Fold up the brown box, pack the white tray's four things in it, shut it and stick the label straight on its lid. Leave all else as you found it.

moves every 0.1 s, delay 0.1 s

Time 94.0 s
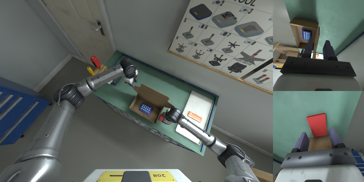C569 R562704270500600500458500409072e621640216 L498661326514599490548502588032e425612285 E500569

hold
hold
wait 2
R500500501
hold
hold
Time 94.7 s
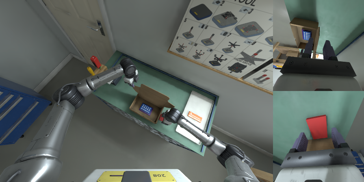C569 R562705271500600500458500409073e621640216 L499661326514599490548502588032e425612285 E500569

hold
R500515500500500500497
R500528499
R500523498
hold
R501500501500500500497
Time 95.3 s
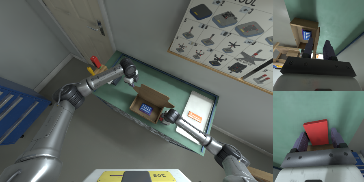C569 R562712270500600500458500409070e618642216 L498661326514599490548502588032e425612285 E500569

hold
R499500500500500500497
hold
R500500500500500500497
hold
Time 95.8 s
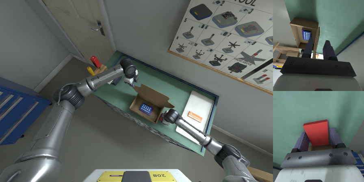C569 R562712270500600500458500409061e618642216 L499661326514599490548502588032e425612285 E500569

R500500500500500500497
hold
R500500500500500500497
hold
R500500500500500500497
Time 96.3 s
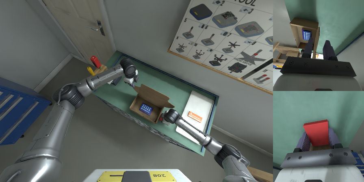C569 R562712270500600500458500409054e618642216 L499661326514599490548502588032e424612285 E500569

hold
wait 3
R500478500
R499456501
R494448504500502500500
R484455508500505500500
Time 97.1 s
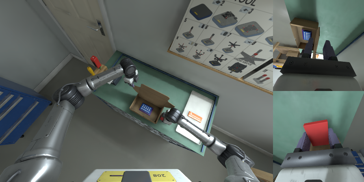C569 R562699271500600501457500410054e621639217 L499661326514599490548502588032e424612285 E500569

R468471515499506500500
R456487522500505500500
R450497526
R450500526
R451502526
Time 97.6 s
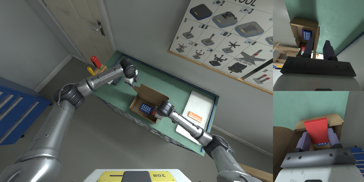C569 R541691282500600500451500413052e604648230 L499661326514599490548502588032e425612285 E500569

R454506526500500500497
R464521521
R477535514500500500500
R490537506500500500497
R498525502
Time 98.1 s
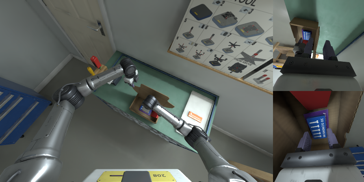C569 R524703291500600500451500413046e587652238 L499661326514599490548502588032e425612285 E500569

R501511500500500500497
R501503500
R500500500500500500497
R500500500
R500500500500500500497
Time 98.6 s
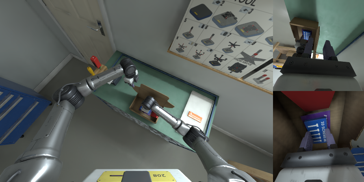C569 R524706291500600500451500413040e586652238 L499661326514599490548502588032e425612285 E500569

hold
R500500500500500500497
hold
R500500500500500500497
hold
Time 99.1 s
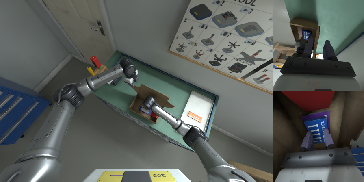C569 R524706291500600500451500413031e586652238 L499661326514599490548502588032e424612285 E500569

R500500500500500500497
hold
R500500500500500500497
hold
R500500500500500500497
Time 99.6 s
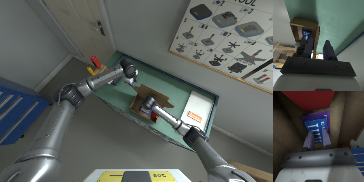C569 R524706291500600500451500413025e586652238 L499661326514599490548502588032e424612285 E500569

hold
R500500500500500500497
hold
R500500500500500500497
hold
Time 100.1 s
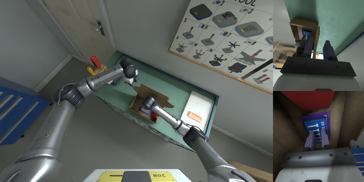C569 R524706291500600500451500413016e586652238 L499661326514599490548502588032e424612285 E500569

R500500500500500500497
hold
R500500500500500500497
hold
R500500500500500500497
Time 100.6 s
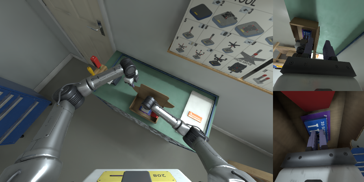C569 R524706291500600500451500413009e586652238 L499661326514599490548502588032e425612285 E500569

hold
R500499500500500500534
R503492497499500498500
R507485494497501495540
R511483492496501493540
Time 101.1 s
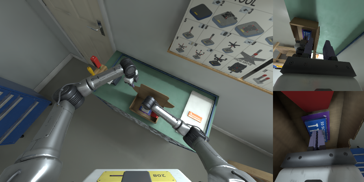C569 R526703290503600498451500413009e587652238 L499661326514599490548502588032e425612285 E500569

R514485490496501493540
R517489488496501493540
R518492487496501493540
R519495487496501493536
R519497488496501494500
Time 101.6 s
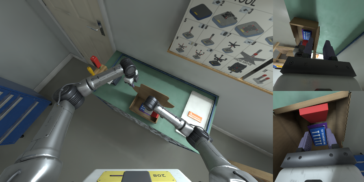C569 R534697284516598491449500414054e591651237 L499661326514599490548502588032e425612285 E500569

R513498492497500496500
hold
hold
R499500500
hold
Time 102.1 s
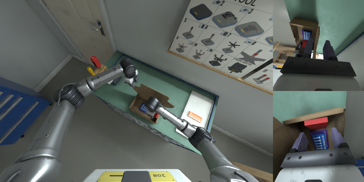C569 R537696282519597488449500414072e593650237 L499661326514599490548502588032e424612285 E500569

hold
hold
R501500499
hold
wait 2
R503507498499500497497
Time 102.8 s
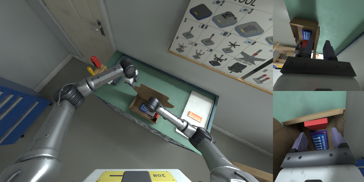C569 R538696281519597488449500414072e593650236 L499661326514599490548502588032e425612285 E500569

R506515496497500495500
R507518495496500494500
R506516495497500494500
R504510497498500496500
hold
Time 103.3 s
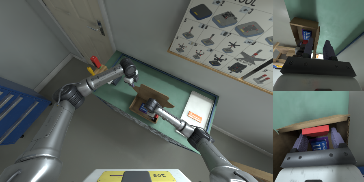C569 R541704279528595484449500414069e592651237 L499661326514599490548502588032e425612285 E500569

hold
R500500500500500500497
R500500500
R500500500500500500497
hold
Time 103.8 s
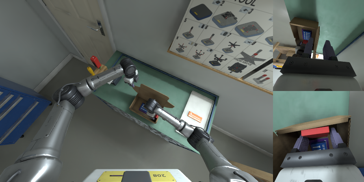C569 R541704279528595483449500414063e591651237 L499661326514599490548502588032e425612285 E500569

R500500500500500500497
hold
R500500500500500500497
hold
R500500500500500500497
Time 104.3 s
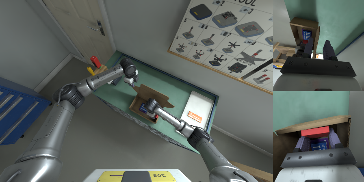C569 R541704279528595483449500414057e591651237 L499661326514599490548502588032e424612285 E500569

hold
R500500500500500500497
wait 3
R498492502501500502500
R495484503503500504500
R492479506505500508500
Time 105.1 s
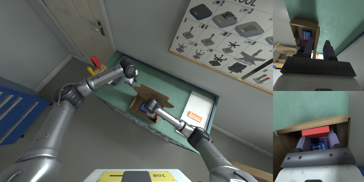C569 R540702280526595484449500414054e592650237 L499661326514599490548502588032e425612285 E500569

R489479507507500512500
R486486510508499514500
R483495512508498515500
R481499513508498515500
R481500513508499515500
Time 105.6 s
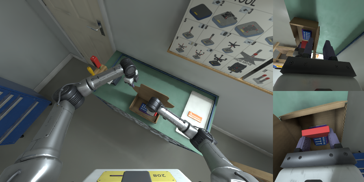C569 R533695285505600497451500413054e595650234 L499661326514599490548502588032e424612285 E500569

R482504513508500513500
R483508512507500512500
R482509512506500511500
R483509511506500510500
R489511507504500506500
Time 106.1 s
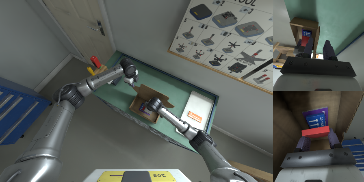C569 R524698291482598509451500413054e593652232 L499661326514599490548502588032e425612285 E500569

R497513502
R501513500
R502512499
R501511499
R501510499
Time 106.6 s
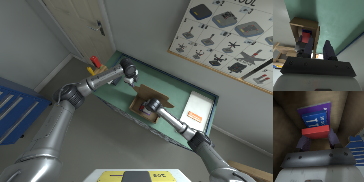C569 R522704292479597512452500413054e592652231 L499661326514599490548502588032e424612285 E500569

R500508499
hold
hold
hold
R499501500500500500513
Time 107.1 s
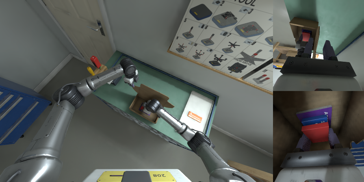C569 R523706292479597512451500413054e592653231 L499661326514599490548502588032e424612285 E500569

hold
hold
R500500500
hold
hold
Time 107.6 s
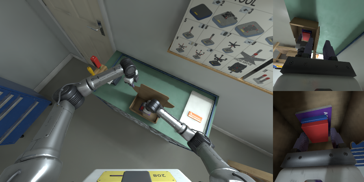C569 R523706292479597512451500413067e592653231 L499661326514599490548502588032e425612285 E500569

R501497499498500498500
R502483498493500488500
R506467496489500479500
R517462490491500483500
R531469482
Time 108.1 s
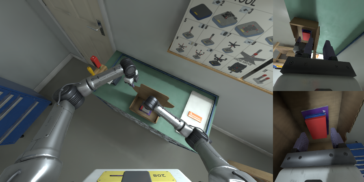C569 R525696290498600501451500413067e590651237 L498660327514599490548502588032e425613285 E500569

R545483474
R550493472
R550499472
R549500472
R550501472
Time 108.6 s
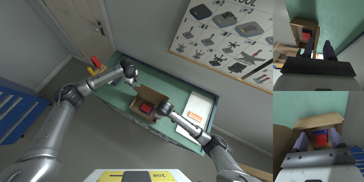C569 R550691276499600500451500413067e613644224 L498661327514599490548502588032e425612285 E500569

R550500473
R551500475
R552500478
R553501486
R555501493500501500497
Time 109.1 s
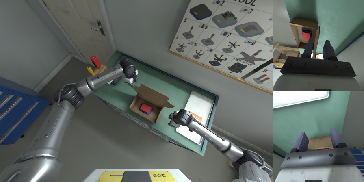C569 R576691265500600500452500413067e635627210 L499661326514599490548502588032e424612285 E500569

R556502501
R556503505
R555505509500501499500
R555507512
R553510514500501500500
